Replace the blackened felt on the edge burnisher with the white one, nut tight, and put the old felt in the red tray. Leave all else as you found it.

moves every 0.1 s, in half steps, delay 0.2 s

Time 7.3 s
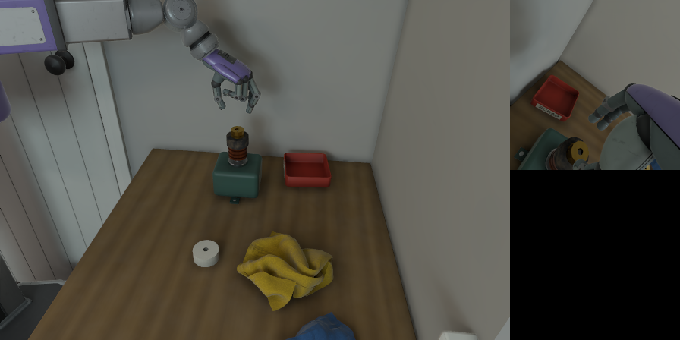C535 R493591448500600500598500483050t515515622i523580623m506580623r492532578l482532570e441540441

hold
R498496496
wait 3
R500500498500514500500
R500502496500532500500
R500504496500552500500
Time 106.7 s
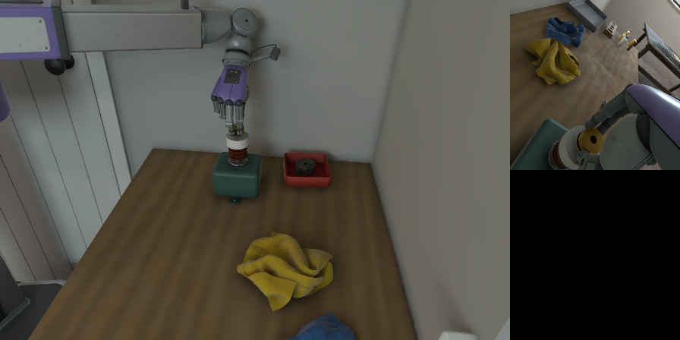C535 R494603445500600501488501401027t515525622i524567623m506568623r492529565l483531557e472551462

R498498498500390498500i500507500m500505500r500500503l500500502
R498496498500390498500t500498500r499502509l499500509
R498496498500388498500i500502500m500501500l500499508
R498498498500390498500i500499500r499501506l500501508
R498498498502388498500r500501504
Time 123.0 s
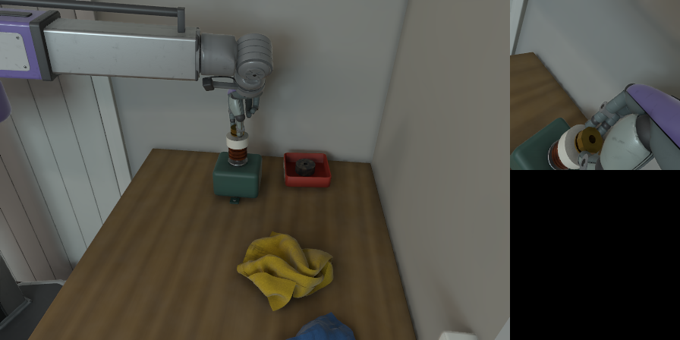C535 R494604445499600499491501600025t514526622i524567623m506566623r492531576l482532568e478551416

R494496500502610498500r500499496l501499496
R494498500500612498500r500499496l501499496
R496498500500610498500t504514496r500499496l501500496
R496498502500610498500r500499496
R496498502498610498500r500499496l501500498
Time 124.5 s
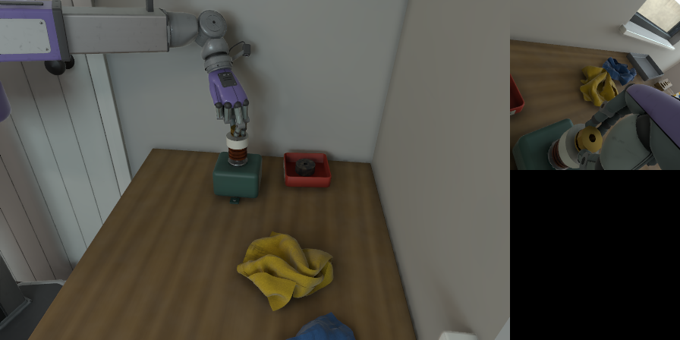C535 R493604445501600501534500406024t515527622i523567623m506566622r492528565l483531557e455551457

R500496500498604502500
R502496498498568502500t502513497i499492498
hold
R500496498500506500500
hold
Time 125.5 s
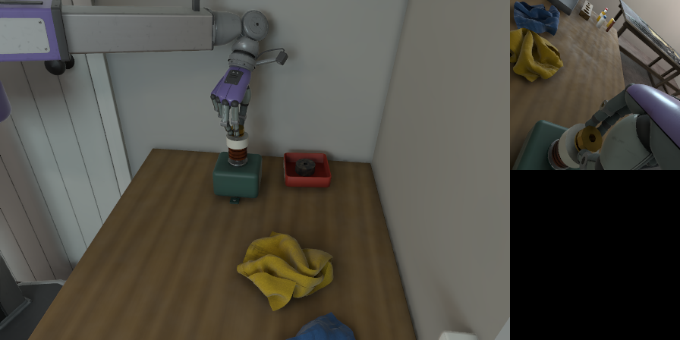C535 R493604445500600500461500408025t515527622i524568623m506567623r492529564l483531556e478552462

R498498498500416500500t500499500i500501500m500501500r500501500
R498498498500400500500i500501500m500501500
R498498500500392500500t500496500i500504500m500505500
R498498500500390498500
R498498498502390498500i500502500r500500501l500500501
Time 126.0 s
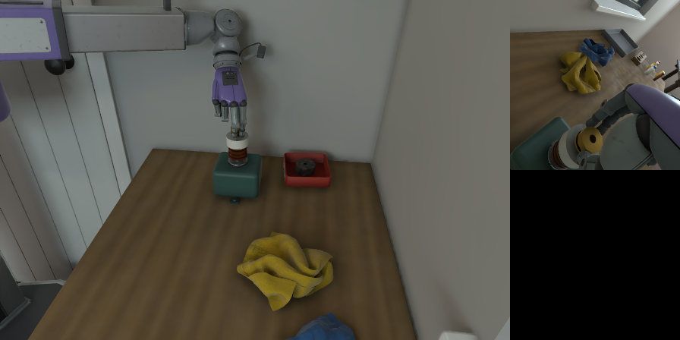C535 R494604445499600500525500403029t515525622i524570623m506569623r493529565l483531557e463551461

R496498496502390498500r499500503l500499505
R496498498502390498500r499499506l500500509
R498498498502392498500r499501509l500500506
R498498498502390500500l500501504
R498498498502390500500r500502505l500500505
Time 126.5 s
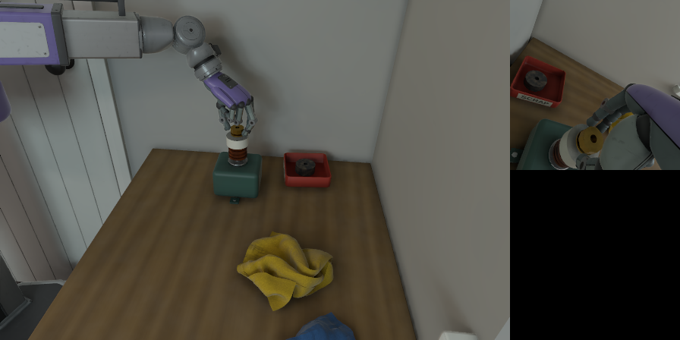C535 R493604445499600499593501464036t515522622i524573623m506573623r492529570l483530562e444551445

R500498496504390500500r500502504l500502506
R500498496504390500500
R500498498504390500500l500501502
R500498500504388500500l500500502
R500498500504388502500
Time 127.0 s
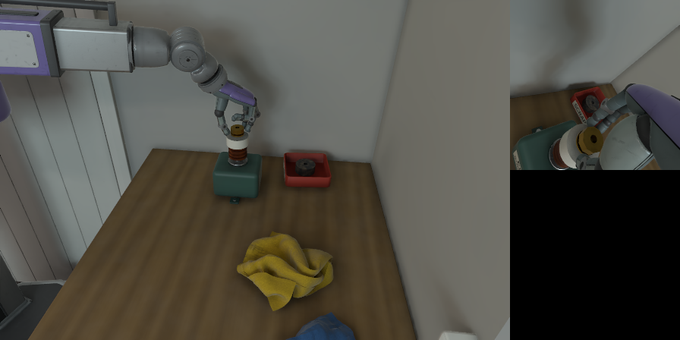C535 R493604445500600498583501556036t515522622i524573623m506573623r492531578l482532569e446551424

R500498498502388502500
R498496498502388502500
R498496498502390504500
R498496500502390504500
R500498500500388504500
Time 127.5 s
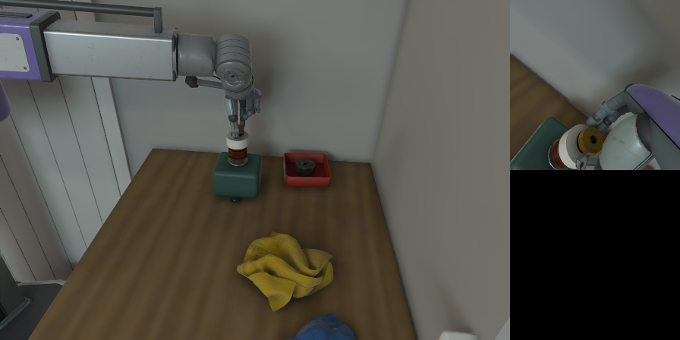C535 R494604445501600499502501600036t515522622i524573623m506573623r492532578l482532570e468551415

R500496500500388504500
R498496498500396504500
R498496500500432504500
hold
R498496498
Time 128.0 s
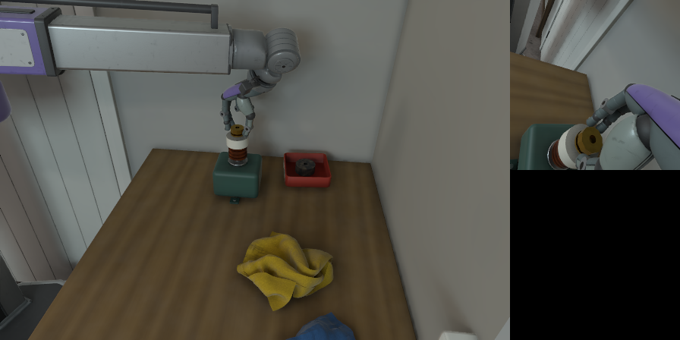C535 R494604445501600500422500562036t515522622i524573623m506573623r492532578l482532570e491552425

hold
R498496498500500500500
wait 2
R498498500
Rt500502500i500498500m500498500
R498498500500506500500t500506500i500495500m500495500
R498498498500518500500i500494500m500492500
R498498498500538500500t500505500i500495500m500495500
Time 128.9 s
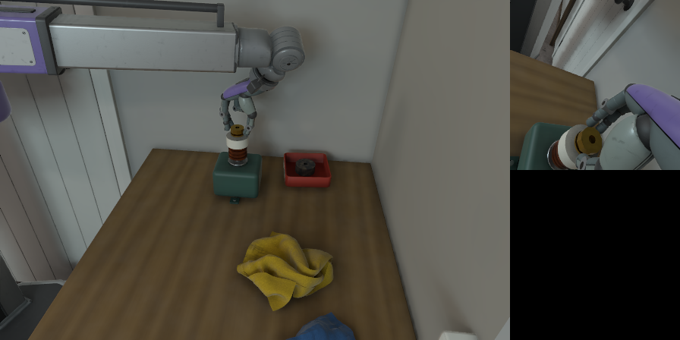C535 R494604445500600500419500558034t515523622i524572623m506572623r492532578l482532570e494552428

R496498498500560500500t501500500i500498500m500495500
R496498498500584500500t502505498i500498499m500499499
R496498498500600498500t503510497i499496499m500497499r500499496l501500498
R496498498500608498500t503516496i499494499m500495498l501499496
R496498498500612498500t503515496r500499496l502499496
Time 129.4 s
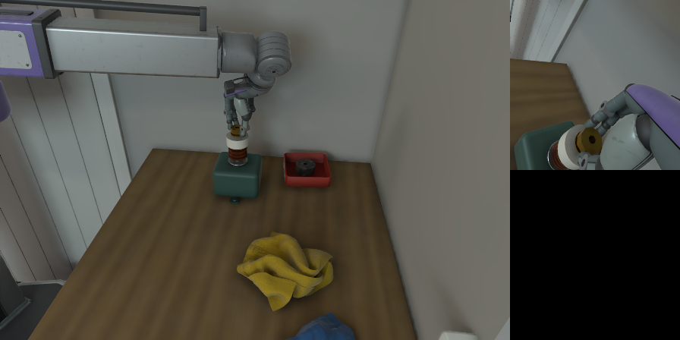C535 R494604445499600499455500589026t514526622i524567623m506566623r492532578l482532570e487552420

R496498498502612498500i499493499m500494498r500499496l502499496
R496498500500612498500r500499496l502500496
R496498500500610498500t504514496r500499496l501499496
R496498500500612498500r500499496l501499496
R496498500500612498500r500499496l500500497
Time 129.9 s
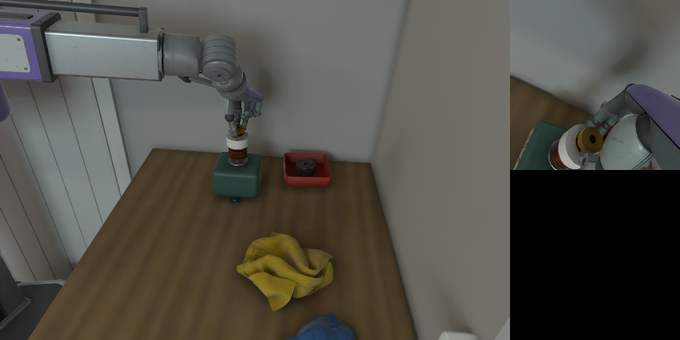C535 R494604445499600499547501588024t513527622i524566623m506566623r492530573l484531563e462551415

R496498500500610498500r500499496
R496498500498610498500r500499496l500500498
R496498502498610498500r500499496l500500498
R496498502498612498500
R498498502498612498500
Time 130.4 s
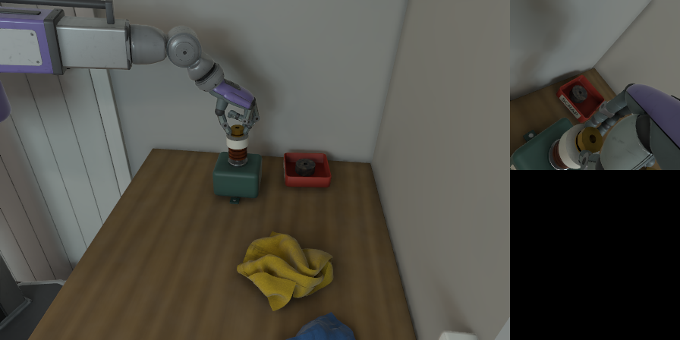C535 R494604445499600500599501512024t513528622i524567623m507566623r492528568l483530559e444551429

R498498500498612498500t505513496r500500497l500501499
R498498500498612500500
R498498500498610500500
R500498502498612500500
R500498502498612502500
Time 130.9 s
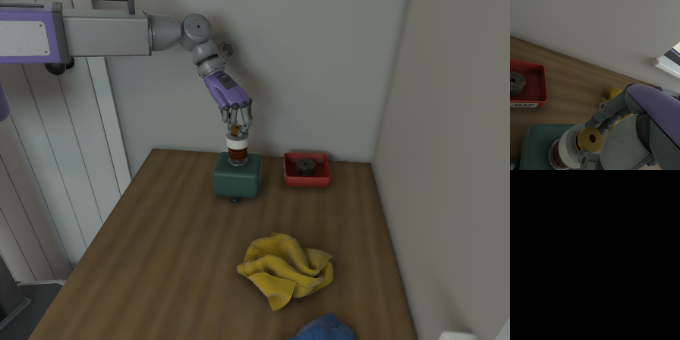C535 R493604445500600501567501426024t514528622i524567623m507566623r492528564l483531556e447551450

R500498500498612502500
R500498500498610502500
R500498500498604502500
R500496500498568502500
R500496498500528502500
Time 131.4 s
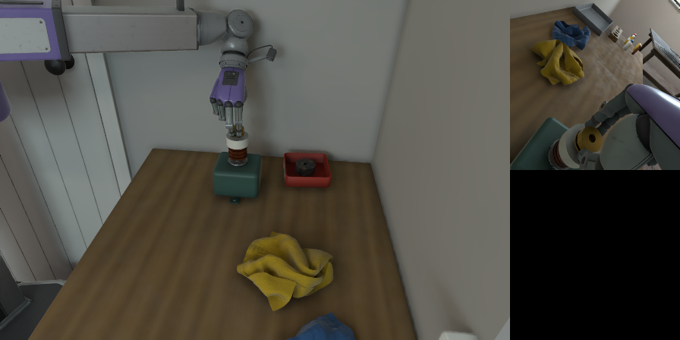C535 R493604445501600500478500403024t515528622i524567623m507566623r492528564l483531556e470552463

hold
hold
R500498498500492500500t502510497i499494498m499495498r500501499
R500498498500482500500t501503499i500498499m500498499r500500499
R500498500500462500500t500499500i500501500m500501500r500499500
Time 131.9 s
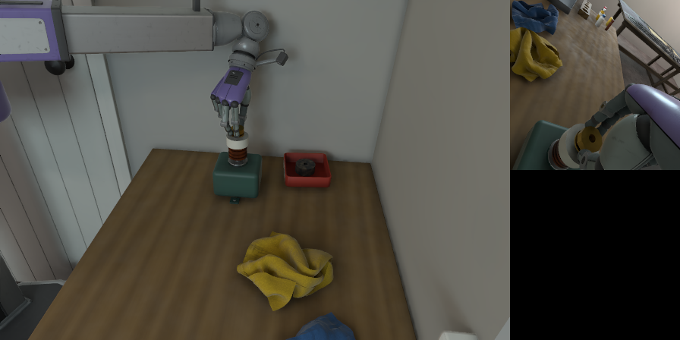C535 R493604445500600500458500409024t515528622i524567623m506566623r492528564l483531556e478552462

R500496500500440500500r500499500
R498498498500416500500t500499500i500501500m500501500
R498498498500400500500t500499500m500501500
R498498498500392498500t500497500i500503500m501503500
R498498500502390498500t500495500i500505500m501506500r500500503l500499504
